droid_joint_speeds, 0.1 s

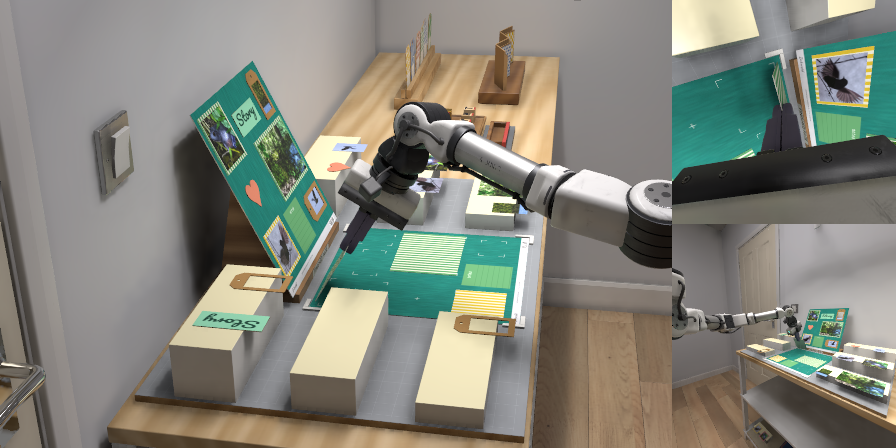R joints -41 82 78 85 115 76 57, 928 -24 100, 49 -9 -87, 85 -15 50, 0. Torso joints 614. Base. Camera 870 1349 746, 5 -91 -41, -100 -4 -3

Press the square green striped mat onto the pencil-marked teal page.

[-0.03, -0.03, 0.06, 0.04, 0.07, -0.07, 0.06, 0.64, 0.000, 0.000, 0.000, 0.00]
